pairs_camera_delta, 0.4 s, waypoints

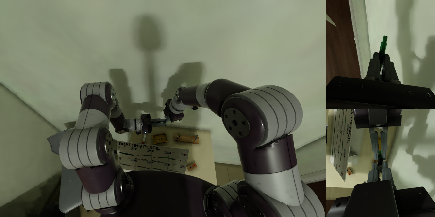R 26 48 672, -26 43 87, -30 -89 35, 11. L 1 77 726, 95 -5 31, -18 -90 40, 12. Base. Camera 975, 0 -63 -78

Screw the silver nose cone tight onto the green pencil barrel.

R: position x=+0 y=+0 z=-1 rotation rx=-12.1 ry=+20.3 rz=+40.9 grip=-3 | L: position x=+0 y=+0 z=+0 rotation rx=-0.2 ry=-0.4 rz=-0.5 grip=-12 | base forward=+0 left=+0 turn_left=+0.0
